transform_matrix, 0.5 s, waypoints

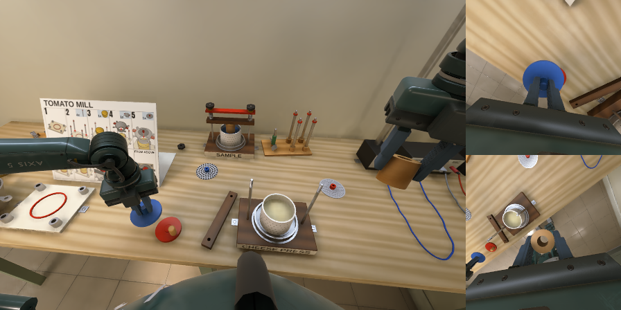R 331 -234 346, 0 0 -100, -42 -91 0, 39. L 362 272 104, 0 0 -100, 43 -90 0, 16. Base. Head 5 42. Camera 113 7 547, 74 6 -67, 9 -100 0
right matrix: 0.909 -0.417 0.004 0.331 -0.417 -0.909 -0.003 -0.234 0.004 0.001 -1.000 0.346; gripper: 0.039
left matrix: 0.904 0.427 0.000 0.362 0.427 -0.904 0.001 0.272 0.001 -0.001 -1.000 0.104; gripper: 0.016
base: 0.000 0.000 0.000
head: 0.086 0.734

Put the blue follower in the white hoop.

right matrix: 0.909 -0.417 0.004 0.332 -0.417 -0.909 -0.002 -0.234 0.004 0.000 -1.000 0.346; gripper: 0.034
left matrix: 0.912 0.410 -0.002 0.331 0.410 -0.912 0.004 0.169 0.000 -0.004 -1.000 0.162; gripper: 0.013
head: 0.083 0.734
